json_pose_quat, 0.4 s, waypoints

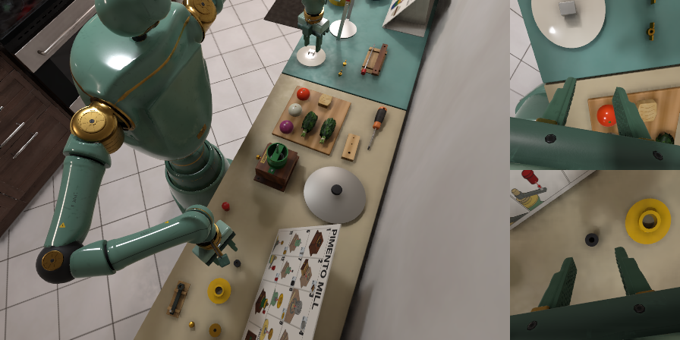R 446 -349 89, 30 -9 -95, -24 -97 1, 48. L 384 502 153, 8 6 -99, 94 -33 6, 46. Base. Camera 619 -411 940, -23 37 -90, 90 44 -5
{"right": {"position": [0.446, -0.349, 0.089], "rotation": [0.025, 0.980, -0.118, 0.158], "gripper": 0.048}, "left": {"position": [0.384, 0.502, 0.153], "rotation": [0.001, -0.813, -0.580, -0.051], "gripper": 0.046}, "base": [0.000, 0.000, 0.000]}

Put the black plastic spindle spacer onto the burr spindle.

{"right": {"position": [0.455, -0.350, 0.061], "rotation": [0.027, 0.977, -0.125, 0.171]}, "left": {"position": [0.389, 0.411, 0.204], "rotation": [-0.004, -0.956, -0.281, -0.090]}}
